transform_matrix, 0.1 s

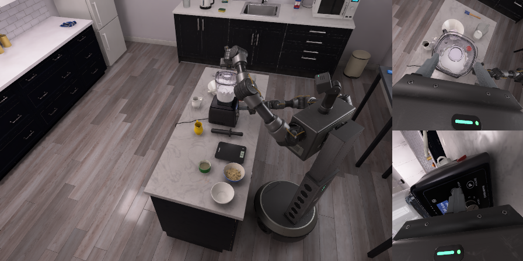R 660 73 109, 73 60 -34, -34 -12 -93, 0. L 687 215 549, 51 -39 -77, -61 -79 0, 85. Base. Camera -440 1188 1490, 58 -35 -73, -55 -83 -4
right matrix: 0.597 -0.339 0.727 0.660 -0.794 -0.119 0.596 0.073 -0.115 -0.933 -0.340 0.109; gripper: 0.000
left matrix: 0.608 -0.612 0.506 0.687 -0.471 -0.791 -0.390 0.215 0.639 -0.001 -0.769 0.549; gripper: 0.085
base: 0.000 0.000 0.000

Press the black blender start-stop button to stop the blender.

right matrix: 0.597 -0.339 0.727 0.666 -0.794 -0.120 0.596 0.078 -0.115 -0.933 -0.341 0.108
